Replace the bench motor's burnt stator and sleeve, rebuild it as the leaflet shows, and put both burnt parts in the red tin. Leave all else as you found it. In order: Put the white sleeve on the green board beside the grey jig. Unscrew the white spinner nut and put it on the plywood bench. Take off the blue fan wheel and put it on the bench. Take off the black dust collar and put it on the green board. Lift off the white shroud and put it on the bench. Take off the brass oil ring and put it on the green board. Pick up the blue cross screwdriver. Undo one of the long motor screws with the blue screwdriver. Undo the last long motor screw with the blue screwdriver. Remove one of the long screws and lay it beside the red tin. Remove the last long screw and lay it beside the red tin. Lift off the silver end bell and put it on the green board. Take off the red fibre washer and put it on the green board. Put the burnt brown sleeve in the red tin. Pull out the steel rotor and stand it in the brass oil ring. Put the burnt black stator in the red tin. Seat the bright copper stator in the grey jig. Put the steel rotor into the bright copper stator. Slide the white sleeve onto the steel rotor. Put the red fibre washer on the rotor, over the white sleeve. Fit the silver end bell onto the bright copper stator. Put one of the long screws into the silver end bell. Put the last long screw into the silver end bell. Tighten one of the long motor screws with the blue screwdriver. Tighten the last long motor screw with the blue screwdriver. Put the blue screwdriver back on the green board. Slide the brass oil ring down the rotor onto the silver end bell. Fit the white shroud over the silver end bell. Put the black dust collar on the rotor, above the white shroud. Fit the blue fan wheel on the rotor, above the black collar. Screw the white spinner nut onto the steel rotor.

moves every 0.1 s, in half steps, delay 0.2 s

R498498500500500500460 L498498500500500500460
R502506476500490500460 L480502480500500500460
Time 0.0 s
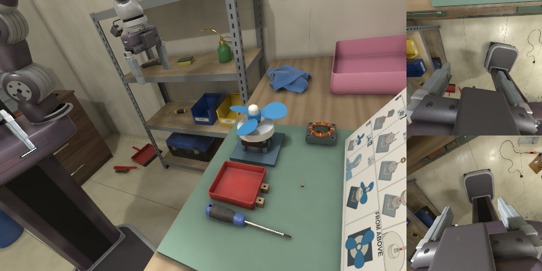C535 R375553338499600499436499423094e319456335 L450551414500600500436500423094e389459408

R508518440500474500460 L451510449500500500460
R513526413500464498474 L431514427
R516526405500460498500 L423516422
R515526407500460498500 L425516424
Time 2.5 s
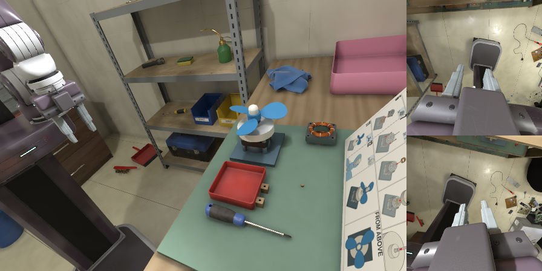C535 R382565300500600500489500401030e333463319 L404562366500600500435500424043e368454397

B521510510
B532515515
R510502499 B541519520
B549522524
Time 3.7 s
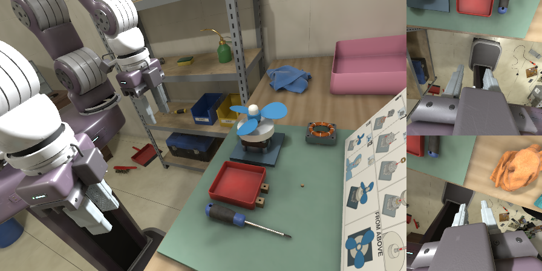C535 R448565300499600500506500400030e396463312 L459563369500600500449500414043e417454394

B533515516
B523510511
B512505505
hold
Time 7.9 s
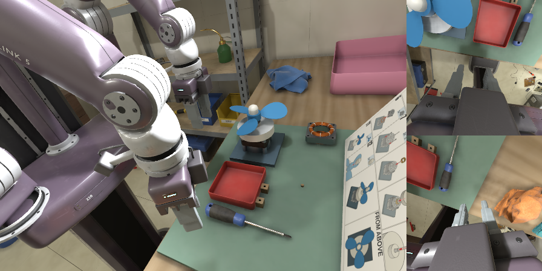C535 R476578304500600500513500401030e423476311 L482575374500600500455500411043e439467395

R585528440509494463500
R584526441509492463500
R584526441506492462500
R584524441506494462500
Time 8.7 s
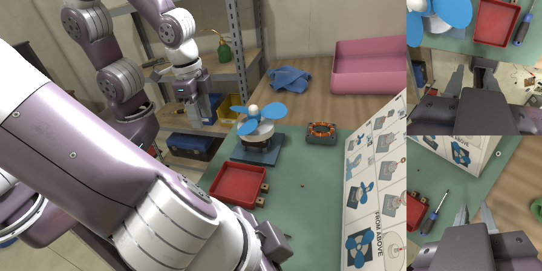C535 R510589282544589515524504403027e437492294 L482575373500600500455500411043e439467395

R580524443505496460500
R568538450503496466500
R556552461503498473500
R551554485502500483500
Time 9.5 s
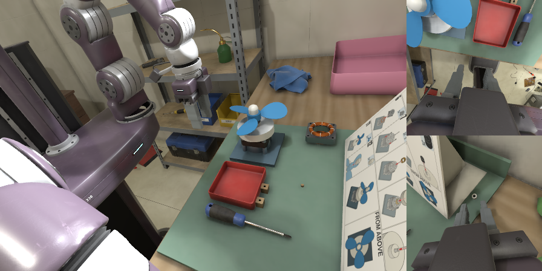C535 R540607266572565524531501405027e450531280 L482575373500600500455500411043e438467395

hold
hold
hold
R517512506
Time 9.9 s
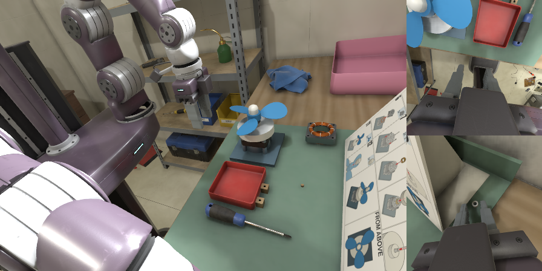C535 R545612268573565524531500405027e452536281 L482575373500600500455500411043e438467395

R534526511
R532528512
R520516507
R507506505
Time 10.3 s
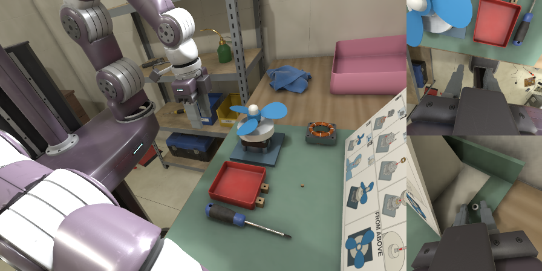C535 R549615269572565524531500405027e454541282 L481575373500600500455500411043e439467395

R502502503
hold
hold
hold
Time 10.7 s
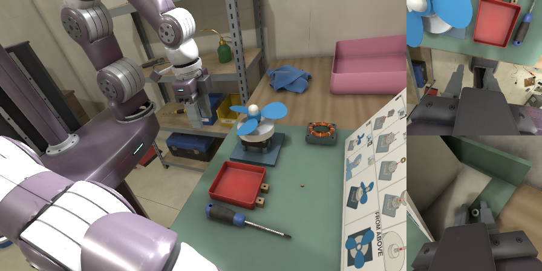C535 R552617270573565524531500405027e456545283 L482575373500600500455500411043e438467395

R498496501499500498473
hold
hold
hold
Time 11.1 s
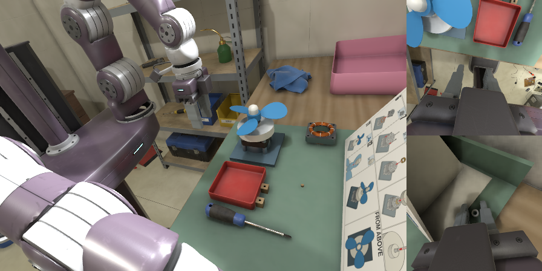C535 R552617270573564523531499405013e455546283 L482575373500600500455500411043e439467395

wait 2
R497494499
R493486500
R470466492
R446448482
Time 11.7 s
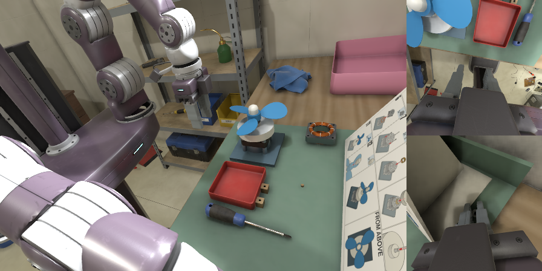C535 R552617270573564523531499405013e455545283 L482575373500600500455500411043e439467395

R433438479501498502500
R429440481e466412485 Le502502499
R431440480
R432442481
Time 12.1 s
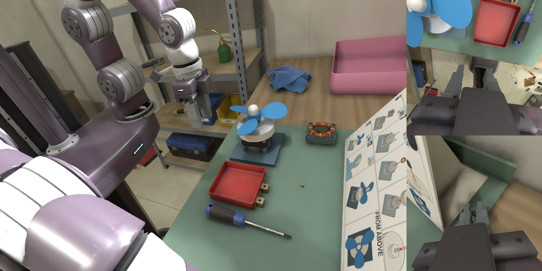C535 R541606266573564523531499405013e449527280 L482575373500600500455500411043e439467395

R432448497499498510500
R430456515495500519500
R425468527493500525500
R418476530493498527500
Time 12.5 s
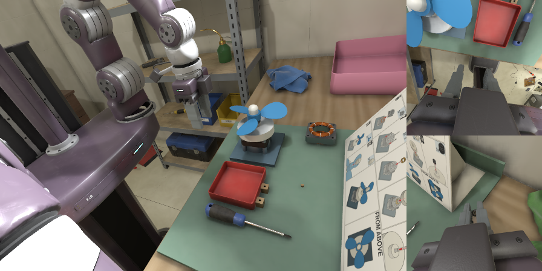C535 R527595264571567523531500405013e440511281 L482575373500600500455500411043e439467395

R416480530491498528500
R415480528491498528500
R413480529492498530500
R418482526493498527500
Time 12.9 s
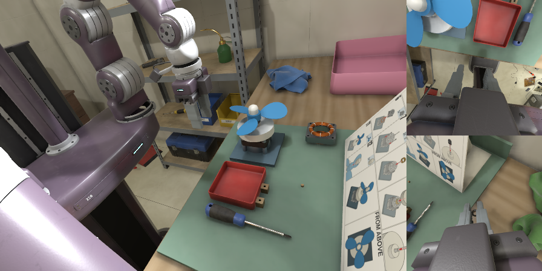C535 R513591269560578519531499405013e435499285 L482575373500600500455500411043e439467395

R447488516495500519500
hold
R497500502
hold
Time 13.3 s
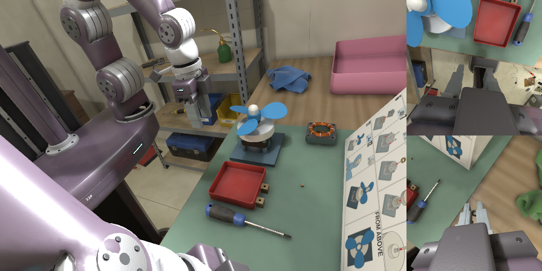C535 R498587274545588514531500405013e429488291 L481575374500600500455500411043e439467395

hold
hold
hold
R499496503
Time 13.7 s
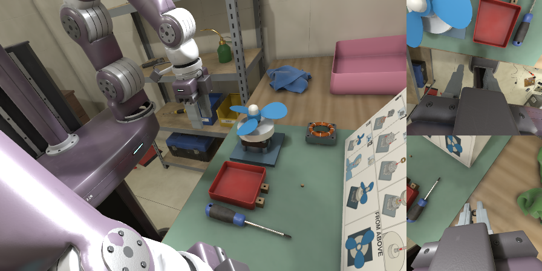C535 R498588274544588514531500405013e429488291 L482575373500600500455500411043e439467395

hold
hold
hold
R498494501 L498494501
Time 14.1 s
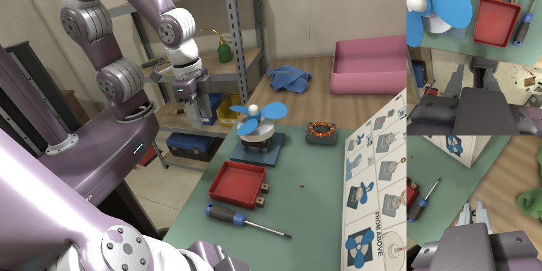C535 R498587274544588514531500405013e429488291 L482575373500600500455500411043e439467395

R498482501e501484497 L498482501e502484499
R498466501e501466497 L498466501e503466498
R498452501e501452497 L498452501e502454499
R498444501e497450499 L498446501e497452502
R498442501e497448502 L498442501e495452503
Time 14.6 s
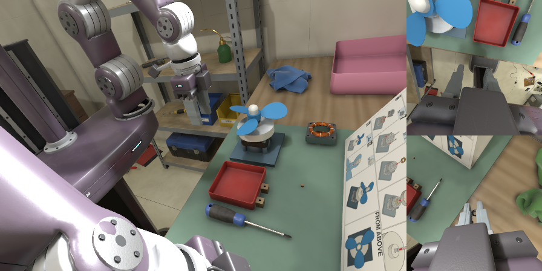C535 R498584274545588514531500405013e429485291 L482571373500600500455500411043e438464395

R498448501e499452498 L497450502e498454501
R498454501e501456497 L498454501e502454499
R498464501e502460496 L498464501e509456495
R498476501e504472495 L498478501e509468495
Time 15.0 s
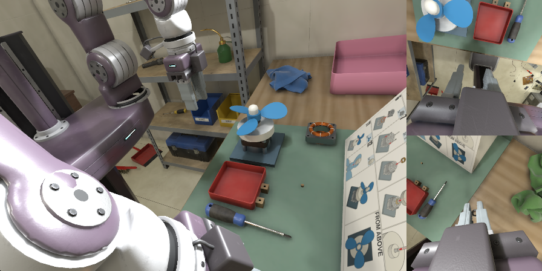C535 R498571274545588514531500405013e428472291 L482559373500600500455500411043e438451396

hold
hold
hold
hold
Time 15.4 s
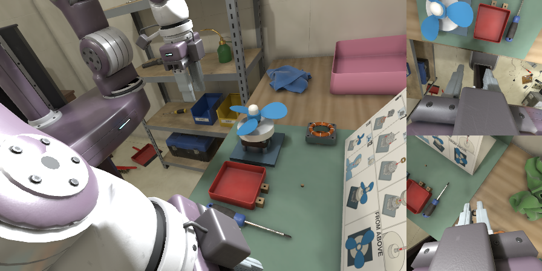C535 R498567274544588515531500405013e429468291 L482556373500600500455500411043e439447395

hold
B500503500
B500510500
L499498503 B500521500
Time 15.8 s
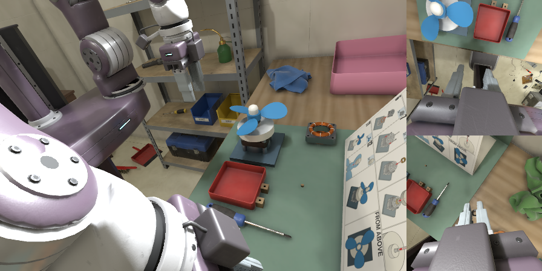C535 R498567274544588514531500405013e429468291 L482555373500600500455500411043e439447395

B500533500
B500544501
B501553501
B501560500
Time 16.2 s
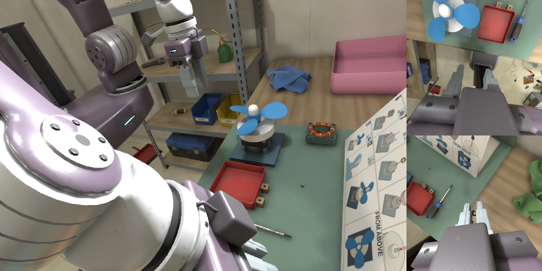C535 R501567280545588515531500405013e433468298 L485555380500600501455501411043e442447402

B500564500
B500568501
B500568501
B500567500
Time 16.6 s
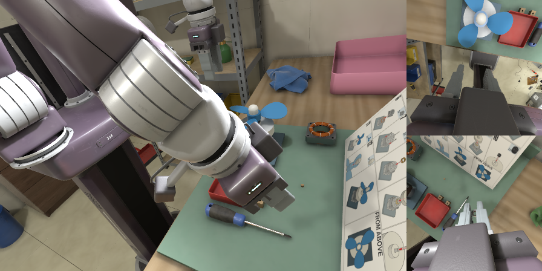C535 R513567303544588515531500405013e444468320 L497555402500600500455500411043e454447424

B500564500
B501558501
B501551501
B500541500
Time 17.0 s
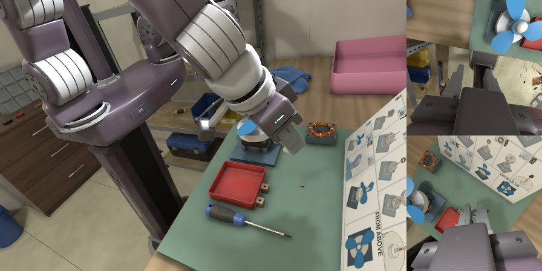C535 R526567329544588514531500405013e457468345 L509555428500600500455500411043e466447449

B500532500
B500520500
B500508500
hold
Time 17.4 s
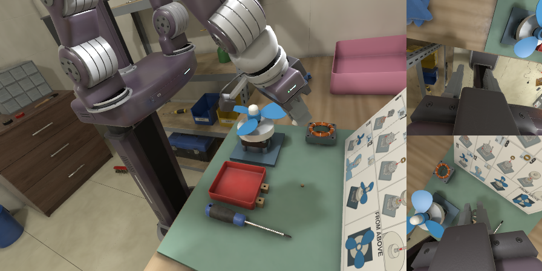C535 R534567345544589514531500405013e465468361 L518555445500600500455500410043e474447466

hold
hold
hold
hold
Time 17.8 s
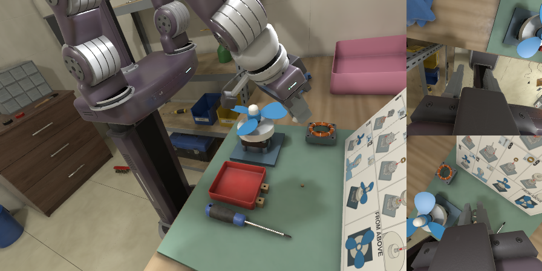C535 R535567346544588515531500405013e466468363 L518555445500600500455500411043e475447467

hold
hold
hold
R496544509500492500500
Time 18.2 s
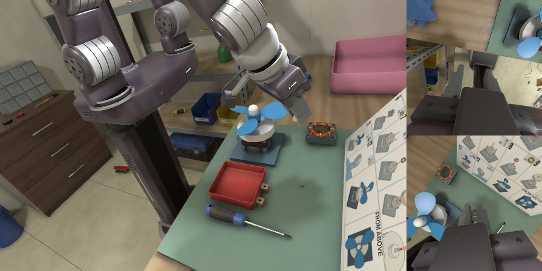C535 R535567347544588514531500405013e466468363 L518555446500600500455500411043e475447467

R496588521500486500500
R496608525500482500500
R495608524498482501500
R493608525497482499500
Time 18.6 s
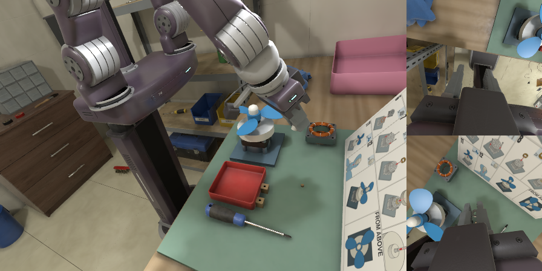C535 R535576349543589517536500407013e469474362 L518555446500600500455500411043e475447467

R493608525499482498500
R491610526501482497500
R494602522499486498500
R499572514499492498500
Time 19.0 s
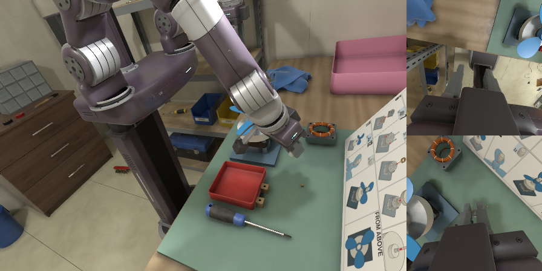C535 R534602354540589524550501413013e478496358 L518555446500600500455500411043e475447468

R503540510
R503524505
R499524503
R498514501
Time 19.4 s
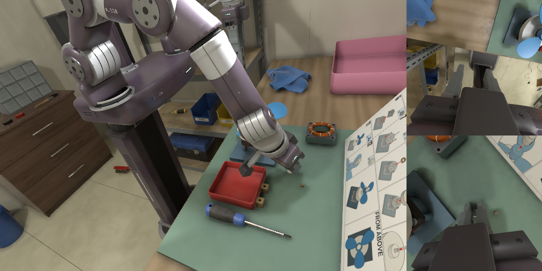C535 R534615357539588526554501416013e480505358 L518555446500600500455500411043e475447468

hold
R498508501
hold
R498508501500500500510
